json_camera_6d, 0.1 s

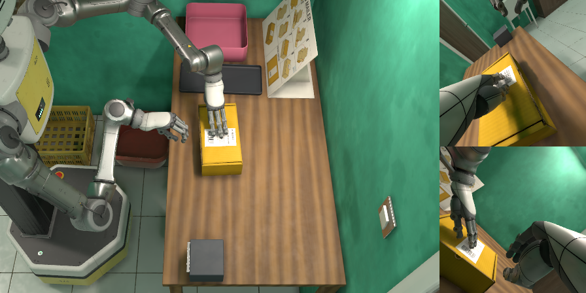R -138 -36 1685, 50 58 64, 87 -30 -40, 18, tips 16 34 134, 25 67 135, 6 68 135, -11 68 131. L -28 -126 1881, 1 44 90, -17 -88 44, 39, tips 30 -104 101, 28 -155 105, 2 -164 112, -19 -153 109. Base. Camera 2418, 4 -52 -85
{"right": {"position": [-0.138, -0.036, 1.685], "rotation": [0.045, -0.756, 0.654, 0.865, -0.298, -0.403], "gripper": 0.018, "thumb": [0.016, 0.034, 0.134], "index": [0.025, 0.067, 0.135], "middle": [0.006, 0.068, 0.135], "ring": [-0.011, 0.068, 0.131]}, "left": {"position": [-0.028, -0.126, 1.881], "rotation": [-0.986, 0.156, -0.065, -0.169, -0.883, 0.438], "gripper": 0.039, "thumb": [0.030, -0.104, 0.101], "index": [0.028, -0.155, 0.105], "middle": [0.002, -0.164, 0.112], "ring": [-0.019, -0.153, 0.109]}, "base": [0.000, 0.000, 0.000]}

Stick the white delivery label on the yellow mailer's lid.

{"right": {"position": [-0.138, -0.036, 1.686], "rotation": [0.047, -0.754, 0.655, 0.866, -0.296, -0.403], "gripper": 0.018, "thumb": [0.015, 0.034, 0.134], "index": [0.025, 0.067, 0.135], "middle": [0.006, 0.067, 0.135], "ring": [-0.011, 0.067, 0.131]}, "left": {"position": [-0.029, -0.122, 1.895], "rotation": [-0.986, 0.150, -0.068, -0.164, -0.892, 0.421], "gripper": 0.041, "thumb": [0.030, -0.104, 0.102], "index": [0.029, -0.155, 0.105], "middle": [0.007, -0.169, 0.106], "ring": [-0.019, -0.156, 0.105]}, "base": [0.000, 0.000, 0.000]}
